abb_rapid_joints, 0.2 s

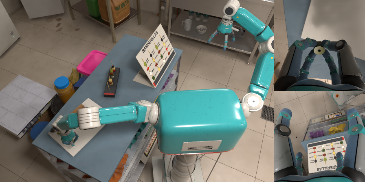R joints 116 55 -69 78 -62 115 146, 439 -204 436, 0 0 -100, 0 100 0, 126, tips 0 -73 123, 72 0 123, 0 72 123, -72 0 123. L joints 53 140 -117 97 -46 46 -33, 10 721 86, 1 0 -100, 89 46 0, 18, tips 0 15 123, 16 0 123, 0 -17 123, -16 0 123. Torso joints 482. Base. Camera -608 288 1313, 62 2 -78, -3 -100 -5
T_ROB_R: MoveAbsJ [115.9,55.4,-68.6,77.9,-62.2,115.4,146.1], vmax, fine, tool0;
T_ROB_R: g_MoveTo 126.1;
T_ROB_R: Set_thumb [0.0,-72.6,123.2];
T_ROB_R: Set_index [72.4,0.0,123.3];
T_ROB_R: Set_middle [0.0,72.4,123.3];
T_ROB_R: Set_ring [-72.4,0.0,123.3];
T_ROB_L: MoveAbsJ [52.8,140.2,-116.7,96.6,-46.0,45.8,-33.0], vmax, fine, tool0;
T_ROB_L: g_MoveTo 18.4;
T_ROB_L: Set_thumb [0.0,15.2,123.0];
T_ROB_L: Set_index [15.5,0.0,123.3];
T_ROB_L: Set_middle [0.0,-16.6,122.9];
T_ROB_L: Set_ring [-16.2,0.0,122.9];
Set_torso [482.3];
Set_base [0.0,0.0,0.0];

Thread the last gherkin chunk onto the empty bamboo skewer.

T_ROB_R: MoveAbsJ [115.9,55.3,-68.6,77.7,-62.2,115.4,145.9], vmax, fine, tool0;
T_ROB_L: MoveAbsJ [52.7,140.1,-116.6,96.6,-46.1,45.8,-32.9], vmax, fine, tool0;
T_ROB_L: g_MoveTo 3.6;
T_ROB_L: Set_thumb [0.0,4.5,117.7];
T_ROB_L: Set_index [-1.1,0.0,114.3];
T_ROB_L: Set_middle [0.0,-1.0,114.8];
T_ROB_L: Set_ring [-0.5,0.0,114.7];
Set_base [1.5,0.2,-0.3];
